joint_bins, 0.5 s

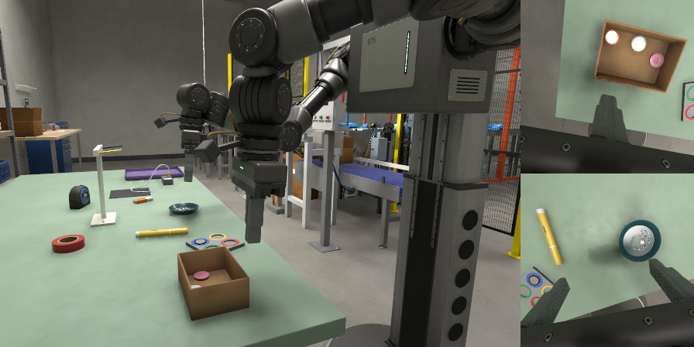R joints 43 -8 -7 73 -6 -111 22, 651 -147 133, 10 -1 -100, -10 -99 0, 110. L joints 89 30 -110 78 -68 1 141, 600 286 108, 6 0 -100, 4 -100 0, 0. Torso joints 798. Camera 746 738 293, -32 -93 -18, -95 33 1

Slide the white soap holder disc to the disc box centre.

129 132 134 127 127 129 122 255 125 94 126 70 128 144 110 0 128
